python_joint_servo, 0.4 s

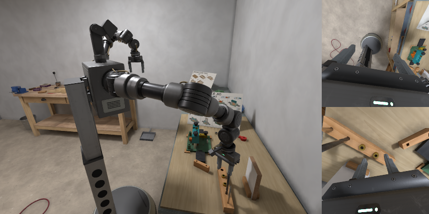R joints 91 68 -125 80 -56 6 101, 434 -607 92, 0 0 -100, -6 100 0, 49. L joints 149 40 -112 133 -73 44 -145, 359 260 489, 1 0 -100, 57 -82 0, 110. Torso joints 886. Base. Camera -112 -998 691, 44 82 -37, 87 -49 -5
right.servo_j([1.581, 1.183, -2.189, 1.394, -0.973, 0.102, 1.757])
right.gripper.move(0.049)
left.servo_j([2.605, 0.706, -1.952, 2.323, -1.274, 0.771, -2.524])
left.gripper.move(0.110)
torso.move(0.886)
base.move(0.000, 0.000, 0.000)

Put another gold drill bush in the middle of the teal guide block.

right.servo_j([1.564, 1.174, -2.187, 1.387, -0.959, 0.101, 1.761])
